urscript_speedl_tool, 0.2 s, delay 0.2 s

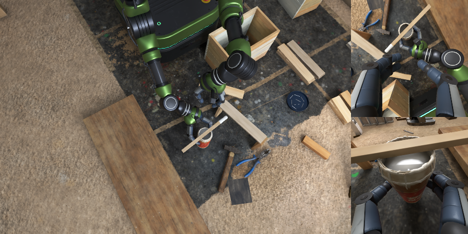R 130 1123 257, 45 50 -74, -85 0 -52, 56, tips 0 -37 145, 12 36 147, -12 38 146. L 125 898 349, -4 98 -20, -98 0 19, 33, tips 0 26 145, 12 -24 147, -12 -24 147. Camera 1233, 0 95 30, 100 0 0

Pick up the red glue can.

speedl(in_tool([0.004, -0.093, -0.119, 0.51, 0.00, -0.31]), a=5) # right
rq_move(170) # right
set_thumb([0.000, 0.000, 0.000]) # right
set_index([0.000, 0.000, 0.000]) # right
set_middle([0.000, 0.000, 0.000]) # right
speedl(in_tool([0.000, 0.000, 0.000, 0.00, 0.00, 0.00]), a=5) # left
rq_move(187) # left
set_thumb([0.000, 0.000, 0.000]) # left
set_index([0.000, 0.000, 0.000]) # left
set_middle([0.000, 0.000, 0.000]) # left
